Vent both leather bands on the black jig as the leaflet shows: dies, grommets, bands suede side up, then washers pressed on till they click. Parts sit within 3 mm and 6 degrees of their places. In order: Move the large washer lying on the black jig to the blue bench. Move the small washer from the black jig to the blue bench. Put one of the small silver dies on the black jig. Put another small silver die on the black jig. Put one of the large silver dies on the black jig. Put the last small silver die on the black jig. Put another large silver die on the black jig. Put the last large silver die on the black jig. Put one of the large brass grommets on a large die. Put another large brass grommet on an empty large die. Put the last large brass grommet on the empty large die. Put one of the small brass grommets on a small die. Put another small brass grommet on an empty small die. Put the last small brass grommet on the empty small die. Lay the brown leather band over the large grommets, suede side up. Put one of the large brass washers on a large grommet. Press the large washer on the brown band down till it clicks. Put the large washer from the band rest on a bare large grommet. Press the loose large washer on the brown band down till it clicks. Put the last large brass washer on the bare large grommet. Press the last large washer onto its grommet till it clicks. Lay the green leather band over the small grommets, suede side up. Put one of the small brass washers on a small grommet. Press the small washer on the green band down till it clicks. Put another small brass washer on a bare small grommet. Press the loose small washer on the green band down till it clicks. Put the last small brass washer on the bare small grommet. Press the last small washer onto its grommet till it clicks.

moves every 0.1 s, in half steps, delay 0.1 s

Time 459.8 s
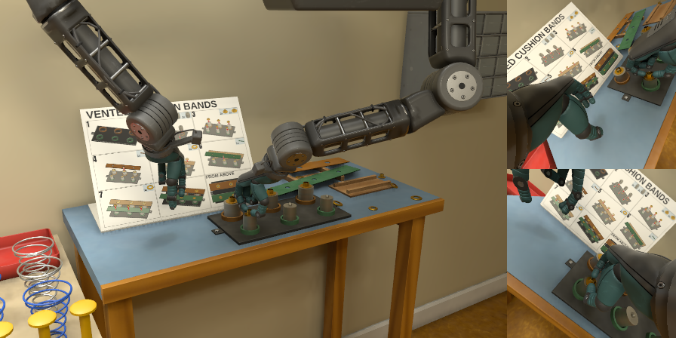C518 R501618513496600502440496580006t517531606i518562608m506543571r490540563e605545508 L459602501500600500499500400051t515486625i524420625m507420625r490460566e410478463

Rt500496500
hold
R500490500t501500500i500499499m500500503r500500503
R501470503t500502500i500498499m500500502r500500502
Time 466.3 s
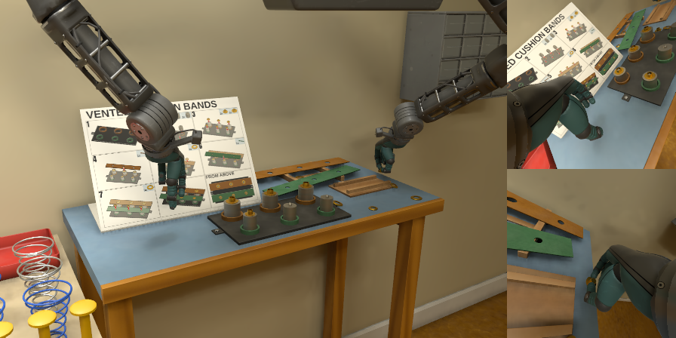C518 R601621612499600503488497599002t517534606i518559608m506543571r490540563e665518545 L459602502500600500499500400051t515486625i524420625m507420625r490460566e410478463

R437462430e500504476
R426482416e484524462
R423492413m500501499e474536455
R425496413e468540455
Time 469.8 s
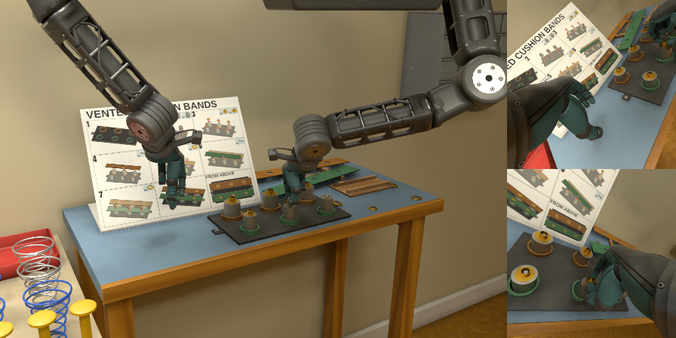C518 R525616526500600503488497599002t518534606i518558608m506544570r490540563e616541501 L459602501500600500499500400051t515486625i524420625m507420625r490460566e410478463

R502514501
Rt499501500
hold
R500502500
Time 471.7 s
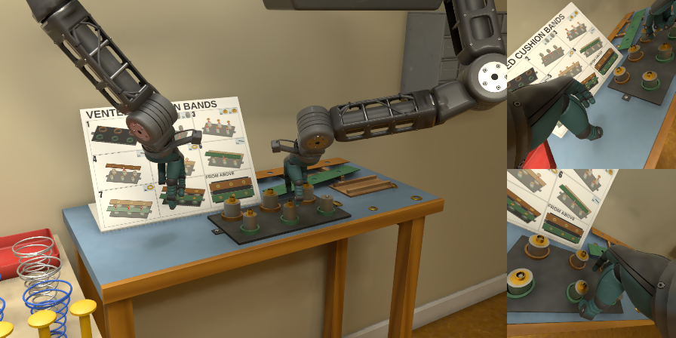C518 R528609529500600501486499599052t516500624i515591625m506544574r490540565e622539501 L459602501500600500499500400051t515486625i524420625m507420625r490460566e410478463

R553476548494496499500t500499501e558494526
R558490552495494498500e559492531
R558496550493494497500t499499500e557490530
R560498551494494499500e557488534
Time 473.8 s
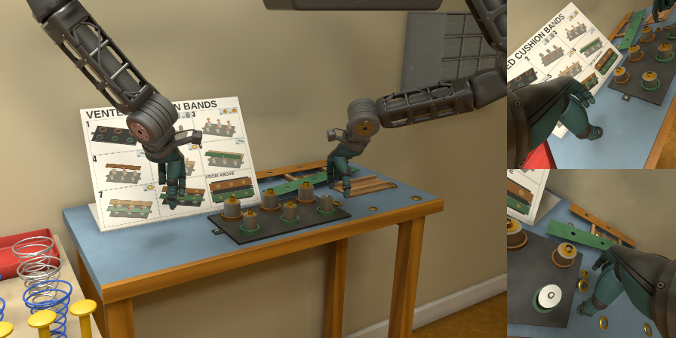C518 R558617556503599488475512596055t515499624i515594625m506544574r490540566e647534520 L459602501500600500499500400051t515486625i524420625m507420625r490460566e410478463

R494518484
R494520484
R496518489
R499516497
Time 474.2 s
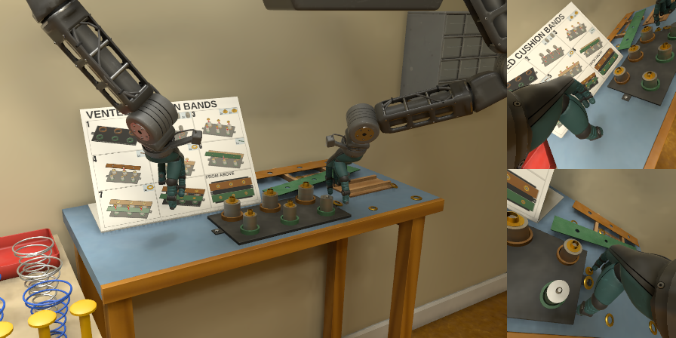C518 R558621553503599488476512596055t515499624i515594625m506544574r490540566e646535519 L459602501500600500499500400051t515486625i524420625m507420625r490460566e410478463

R500514500
R506508505e506498511
R513504506
R518504508498500499500
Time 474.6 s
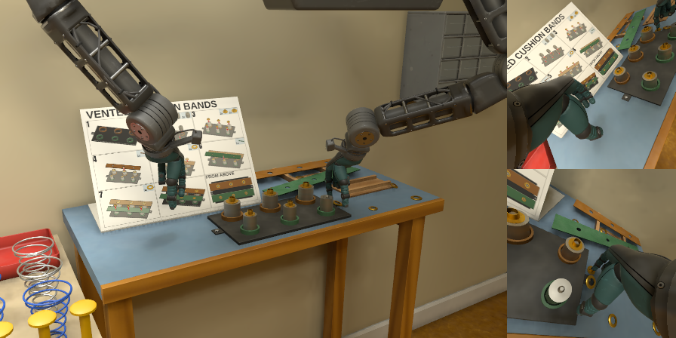C518 R558622553503599489475511596054t515499624i515593625m506544574r490540566e645535519 L459602501500600500499500400051t515486625i524420625m507420625r490460566e410478463

R516502507
R511492505i499501500
R505480502
R500474500
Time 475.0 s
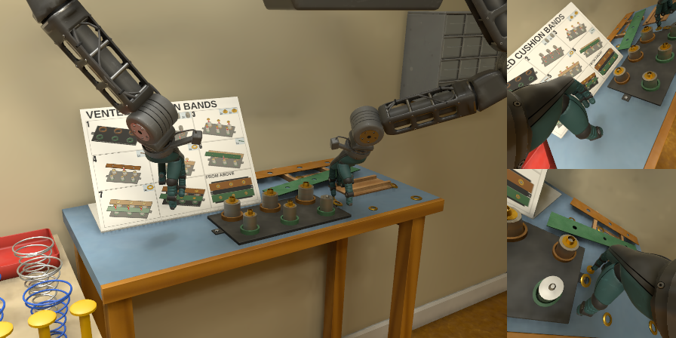C518 R560621554503599488475512596055t515499624i515595625m506544574r490540566e648534521 L459602502500600500499500400051t515486625i524420625m507420625r490460566e410479463

R500476500
R501484498
hold
R500498500
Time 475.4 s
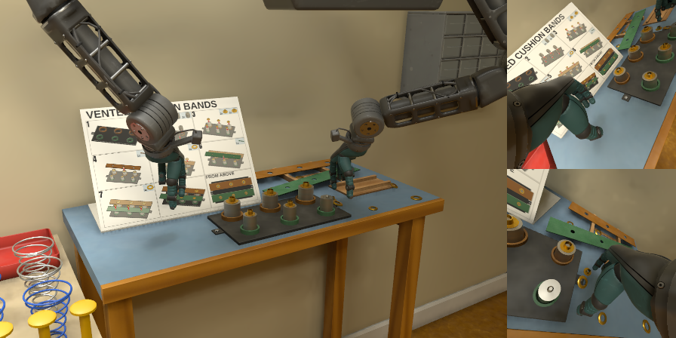C518 R560617554503599488475512596055t515499624i515595625m506544574r490540566e649533520 L459602501500600500499500400051t515486625i524420625m507420625r490460566e410478463

hold
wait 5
R499504508502486501500t501506498i501490494
R499508517505472504500t501511492i501487488
R500510524506464505500t500513485i501487483
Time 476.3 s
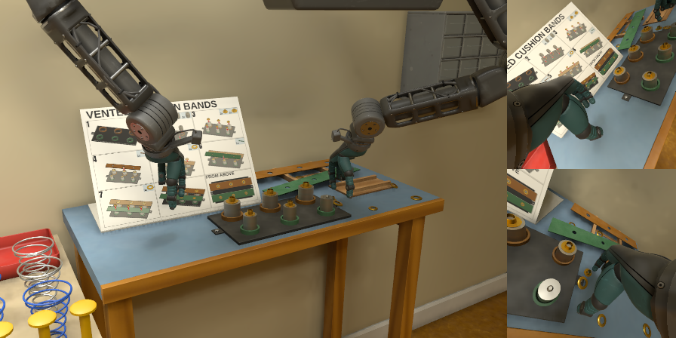C518 R560617555503599489469511594047t515503623i515587622m506544574r490540566e650532521 L459602501500600500499500400051t515486625i524420625m507420625r490460566e410478463

R499510522506462505500t500510485i501490488
R497510521505462504500t501511490i501490495
R499510522505464504500t501511495i501490499
R500510524506464505500t501509498i501488500
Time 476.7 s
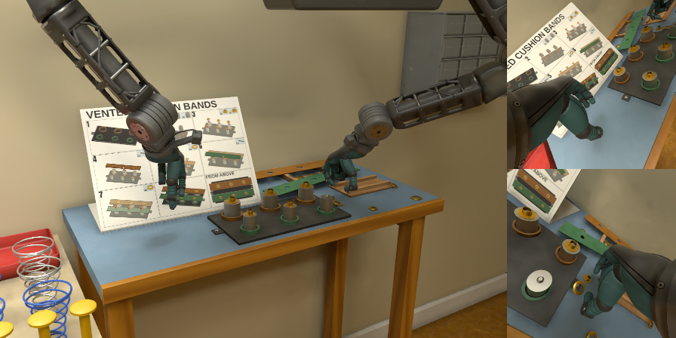C518 R559620561502600495442505581021t516521607i517571608m506544574r490540566e654530533 L459602501500600500499500400051t515486625i524420625m507420625r490460566e410478463

R500512520506464505500t501509500i501495500
R499512522505464504500i501495500
R497510521505464504500t500505500
R499510522505464504500t500496499
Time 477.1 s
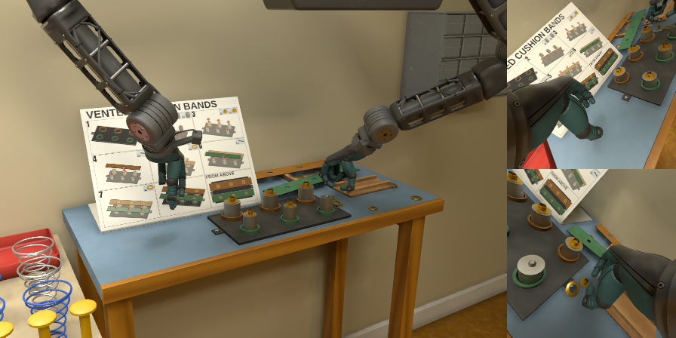C518 R559622565500600499425500566009t517529607i518563608m506544574r490540566e656528539 L459602501500600500499500400051t515486625i524420625m507420625r490460566e410478463

R499508517505468504500t500496499i500497499m500500498r500500499
R501506513503480503500t501502500i500499500m500499500r500500501
Rt501503500m500500501r500500501
Rt500504500
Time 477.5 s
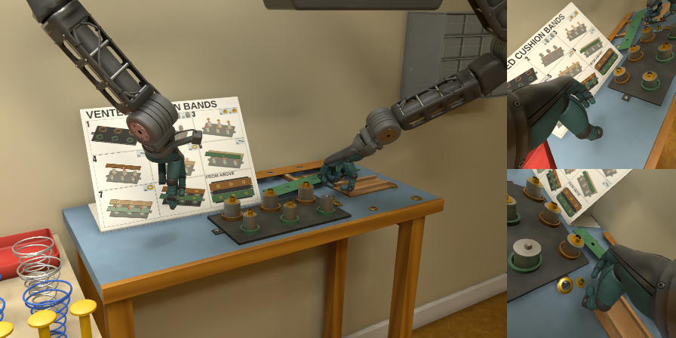C518 R558623568497600502414496551008t518530606i518561608m507543574r490540566e657526548 L459602502500600500499500400051t515486625i524420625m507420625r490460566e410478463

Rt499500500i500499500
Rm500500498r500500498
Rt500501500m499500500r500500499
Ri500501500r500500501
Rm500500501r500500501
Rt500501500
hold
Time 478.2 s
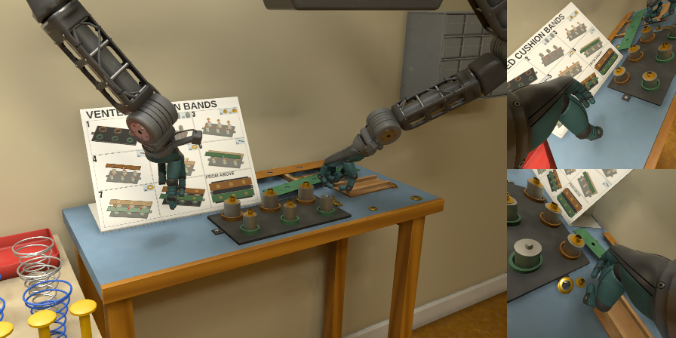C518 R558623568497600502414496551006t517532606i518561608m506544574r490540566e657526548 L459602501500600500499500400051t515486625i524420625m507420625r490460566e410478463

hold
R494510495e492508503
R489522491
R487526490
R491524491
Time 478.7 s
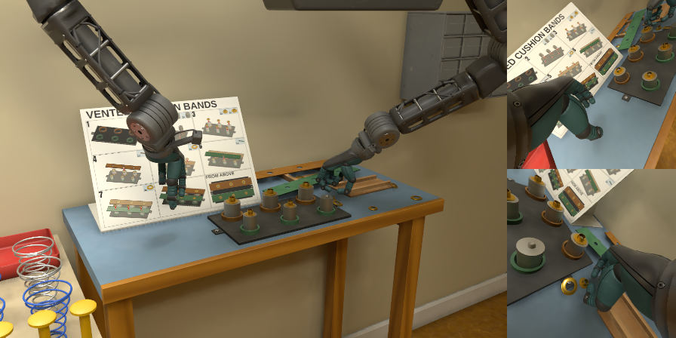C518 R557626567497600502414496551005t517532606i518561608m506544574r490540566e656528548 L459602502500600500499500400051t515486625i524420625m507420625r490460566e410479463

R495522496
R498518499
hold
hold
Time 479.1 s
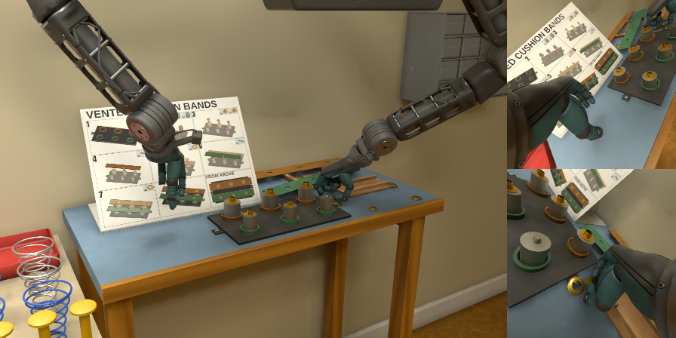C518 R556630566497600502414496551005t517532606i518561608m506544574r490540566e653530546 L459602501500600500499500400051t515486625i524420625m507420625r490460566e410478463

Rt500505500i500495500
hold
Ri500495500
R500502500t500499499i500499499
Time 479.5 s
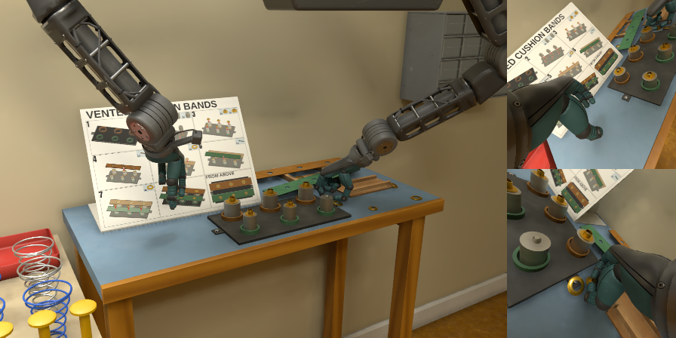C518 R556630566497600502414496551001t517535607i518559608m506544574r490540566e653530546 L459602501500600500499500400051t515486625i524420625m507420625r490460566e410478463

Rm500500498r500500498
Rm500500497r500500497
hold
hold
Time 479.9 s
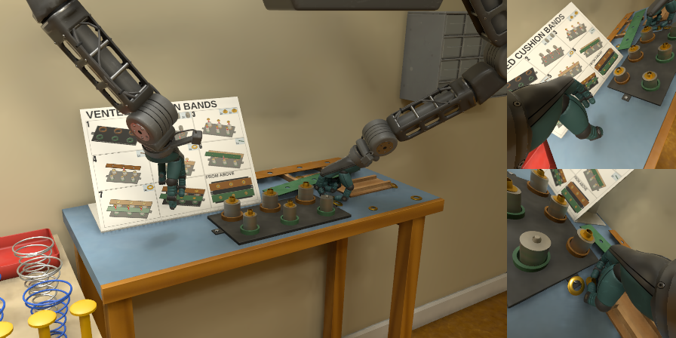C518 R556630566497600502414496551003t517533606i518559607m506544572r490540564e653530546 L459602501500600500499500400051t515486625i524420625m507420625r490460566e410478463

R500498500
R500482500
R499462493500502500500t501501500m500500499r500501499
R491448467500512500500
R483444435500522500500
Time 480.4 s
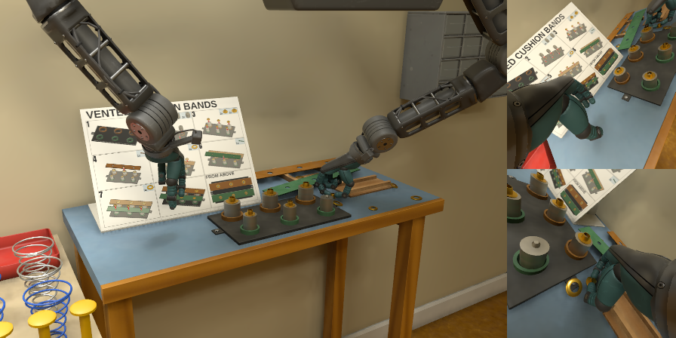C518 R556626566497600502414496551003t517533606i518559607m506544571r490541563e654529546 L459602502500600500499500400051t515486625i524420625m507420625r490460566e410478463

R475446410500528500500t500501500e500506417
R474452407500528500500e491506413
R479464425502524501500i500499500e488506424
R487476446502516501500e491502443
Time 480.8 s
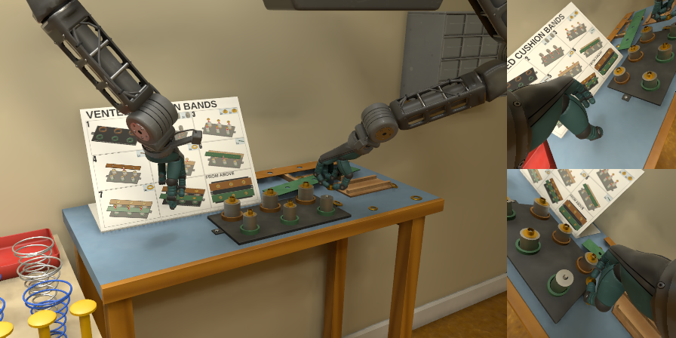C518 R552615550497600502425497566002t518534606i518559607m506544570r490541562e655529531 L459602501500600500499500400051t515486625i524420625m507420625r490460566e410478463

R493488473500508500500
R496494489
hold
R501500498
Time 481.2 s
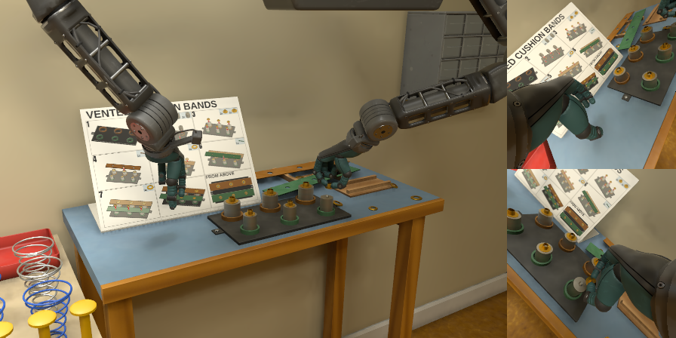C518 R550612543498600502430497571002t518534606i518559608m506544570r490541562e654530524 L459602501500600500499500400051t515486625i524420625m507420625r490460566e410478463

hold
hold
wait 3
R495506496t499502499
R492512490
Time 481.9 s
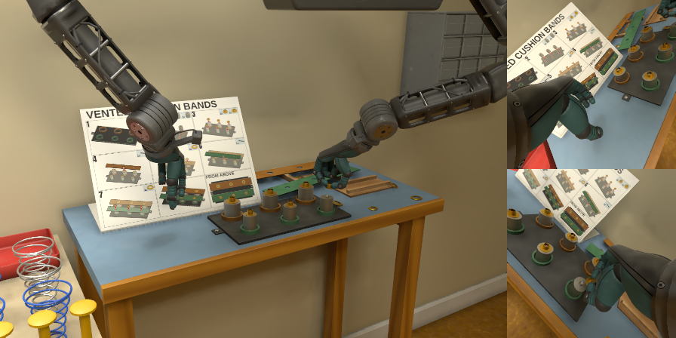C518 R550612543497600502430497571002t518534606i518559608m506544570r490541562e654530524 L459602501500600500499500400051t515486625i524420625m507420625r490460566e410478463

R490512489
R492512490
R495514496i500498499
R497514497t501501500
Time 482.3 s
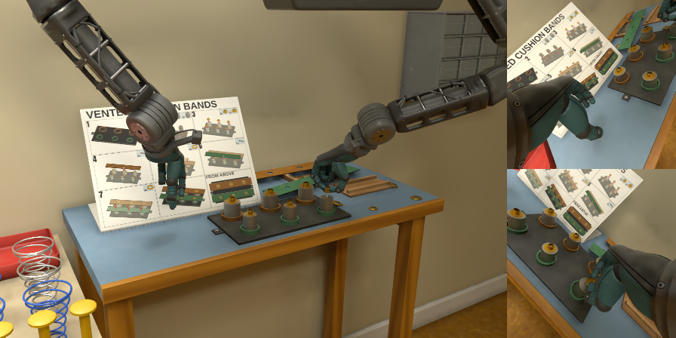C518 R549614541498600502430497571002t517534606i518559608m506544570r490541562e652531522 L459602501500600500499500400051t515486625i524420625m507420625r490460566e410478463

R500514500
R502514501
hold
hold
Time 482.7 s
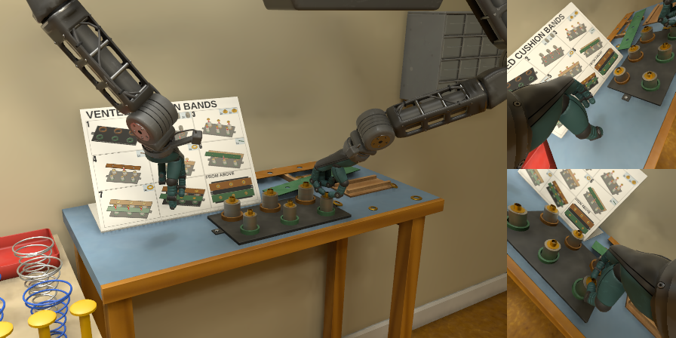C518 R549618540498600502430497571002t517534606i518558607m506544570r490541562e650532521 L459602501500600500499500400051t515486625i524420625m507420625r490460566e410478463

hold
Rt500501500i500499500
Rt499500500i500499500
Rt500498500i500502500
Rt500495502i499505500
Rt500494501i499507500m500500501r500500501
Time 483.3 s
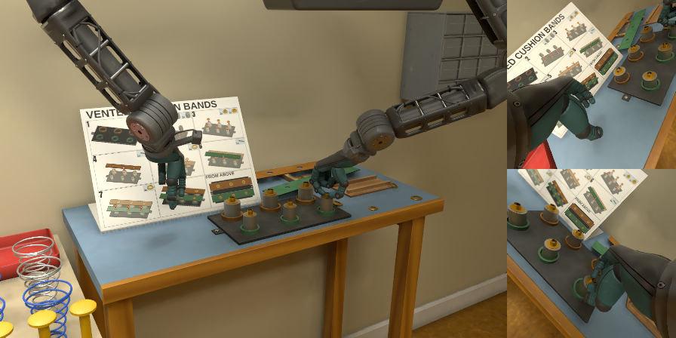C518 R549618540498600502430497571004t517533606i518559608m506544570r490541562e651532521 L459602501500600500499500400051t515486625i524420625m507420625r490460566e410478463

Rt500494501m500500502r500499502
Rt500495500m500500502r500499503
Rm500500503
R498492499t500501500
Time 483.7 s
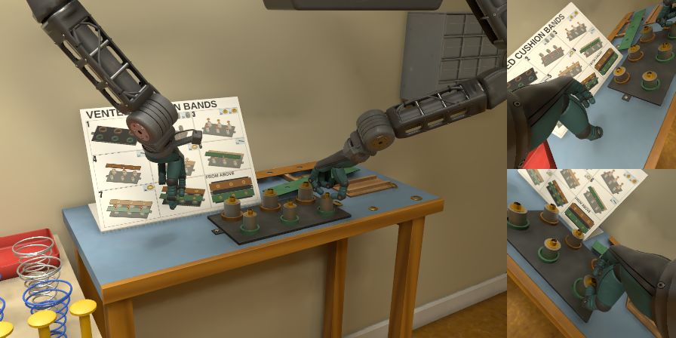C518 R549618540498600502430497571013t517526607i517566608m506544572r490540565e651532521 L459602501500600500499500400051t515486625i524420625m507420625r490460566e410478463

R498478499r500500501
R500468500t500502500
R502468501
R500476500
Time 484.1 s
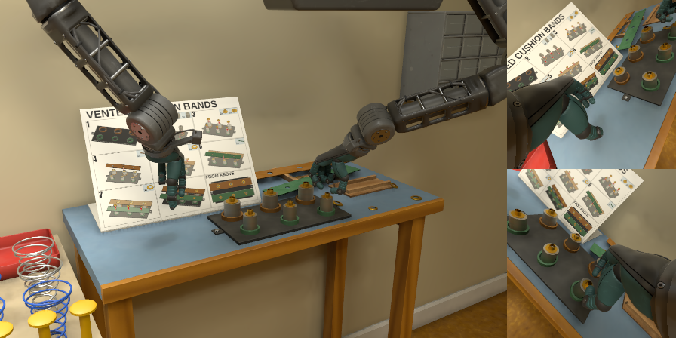C518 R549613540498600502430497571012t517528607i517566608m506544574r490540566e652531521 L459602501500600500499500400051t515486625i524420625m507420625r490460566e410478463

R498488499
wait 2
Rt500500501i500501502m500500501
Rt501494509i499509511m499501510
Rt500480517i501523517m498514535
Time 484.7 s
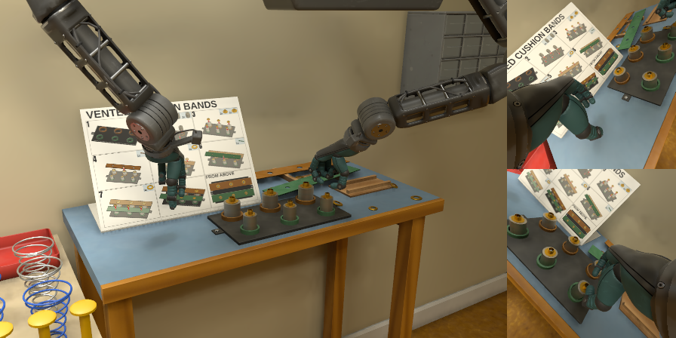C518 R548611540498600502430497571012t517528608i517567610m506543575r490540566e653530521 L459602501500600500499500400051t515486625i524420625m507420625r490460566e410478463

Rt499469515i503533512m499537546
Rt498470507i506527504m501557536
Rt499481500i506514500m502547515
Rt498490498i504505499m501527502
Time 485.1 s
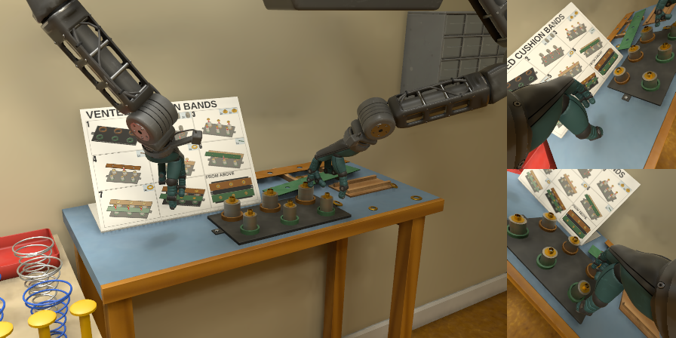C518 R548611540498600502430497571077t517497625i520601625m505579623r490540566e653530521 L459602501500600500499500400051t515486625i524420625m507420625r490460566e410478463

Rt499496499
hold
hold
R499488517500502500500t500511501i500485501m500488500
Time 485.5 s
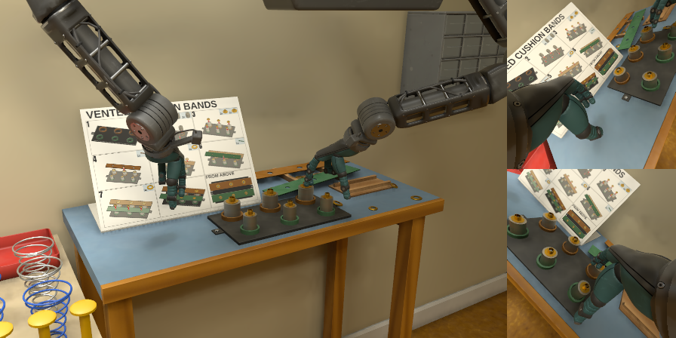C518 R548611540498600502430497571096t515488623i524605624m506606625r490540566e653530521 L459602501500600500499500400051t515486625i524420625m507420625r490460566e410478463

R497478540500504500500
R494480572500508500500t500512501i500493501m500489500e497508536
R490490594501508498500t500505500i500497500e489514548
R488494609501510498500i500497500m500499500e485518553
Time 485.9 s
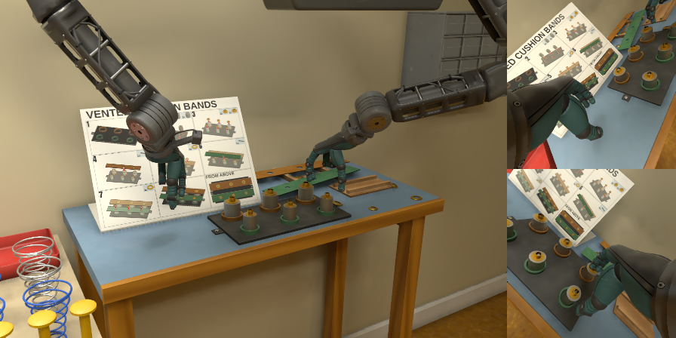C518 R548608548498600502432497573079t515499624i524592625m506594625r490540566e653531525 L459602501500600500499500400051t515486625i524420625m507420625r490460566e410478463

R488498609500510500500t500502500i500496500r500500498
R490500610500510500500t500503500i500499500m500498500r500500499
R490500610500508500500t500504500r500500499
R490500610500508500500t499500500i500501500r500500501
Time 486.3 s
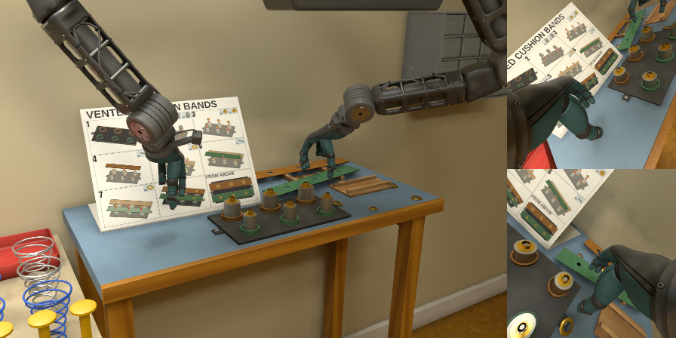C518 R545607570498600502437497578073t515503624i524589625m506592625r490540565e649534535 L459602501500600500499500400051t515486625i524420625m507420625r490460566e410478463

R490498610500510500500t500499500e473510556
R490498610501510498500
R490500610501510498500
R488500609498508499500
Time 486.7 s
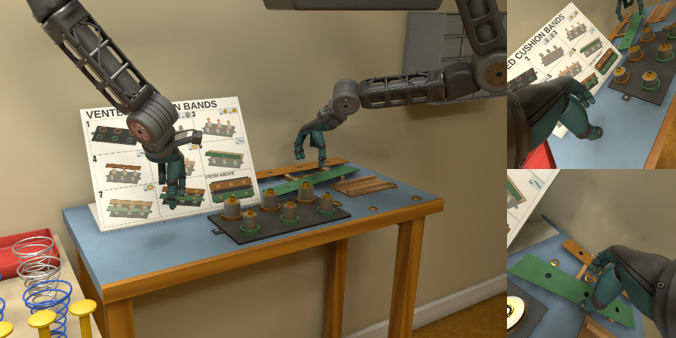C518 R543607593499600502442497582071t515504624i524590625m506591626r490540566e643537547 L459602501500600500499500400051t515486625i524420625m507420625r490460566e410478463

R490502610500508500500
R491512608500510500500
R492524595500510500500e457504546
R493530565500506500500
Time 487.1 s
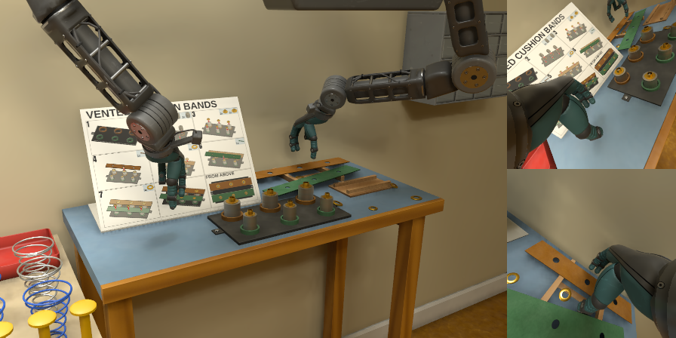C518 R541608616499600501448498585072t515504624i524590625m506590626r490540566e634538557 L459602502500600500499500400051t515486625i524420625m507420625r490460566e410478463

R498532534503504499500
R499524513
R498510510500502500500m500503499
Rm500504499
